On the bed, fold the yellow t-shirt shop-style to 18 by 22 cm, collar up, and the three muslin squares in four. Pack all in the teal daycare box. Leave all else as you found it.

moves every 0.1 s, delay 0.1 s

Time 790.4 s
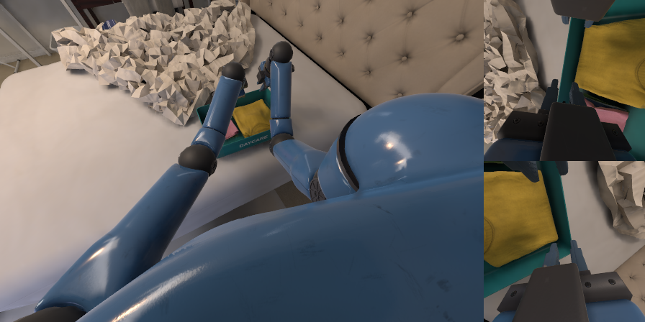C561 R523631424482588544466452581025e538629333 L495630413503579561531557424025e470599301

R500482500e500478501 L500482500e500478501
R500481500e500478502 L500481500e500477501
R500480500e500478502 L500480500e500477501
R500481500e500478502 L500481500e500478501
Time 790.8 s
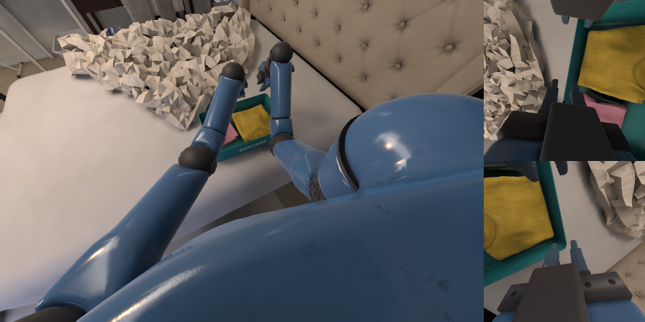C561 R523631424482588545466452581025e538629333 L495630412503579561531557424025e470599301

R500481499e500478502 L500481500e500478501
R500482499e500479501 L500482499e500478501
R500481500e500478501 L500481499e500478501
R500479500e500477502 L500480500e500477501
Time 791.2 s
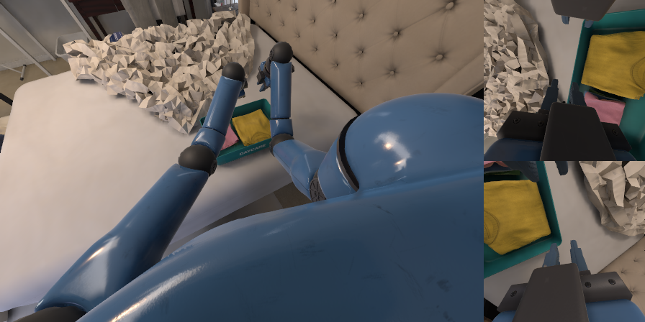C561 R523631424482588545466452581025e538629333 L495631412503579561531557424025e470599301

R500479500e500477502 L500480500e500477501
R500480500e500477502 L500480500e500477501
R500480500e500477502 L500480500e500477501
R500480500e500477502 L500480500e500477501
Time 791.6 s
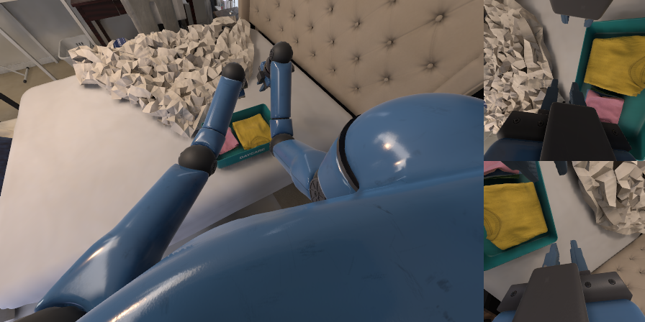C561 R523631424482588545466452581025e538629333 L495631412503579561531557424025e470599301

R500480500e500477502 L500480500e500477501
R500482499e500478501 L500482499e500478501
R500486499e500480499 L500486500e500479500
R500491500e500486500 L500491500e500485500
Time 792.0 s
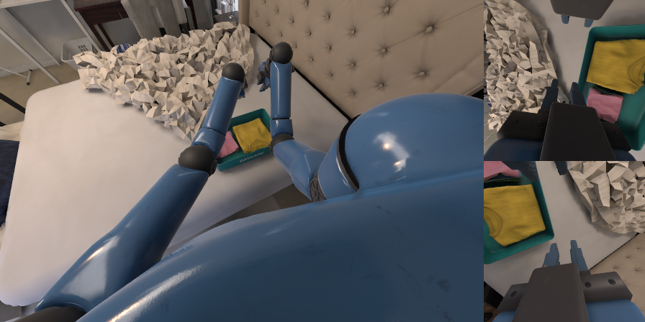C561 R523632424482588545466452581025e538629333 L495631412503579561531557424025e470600301

Le500492501
hold
hold
hold
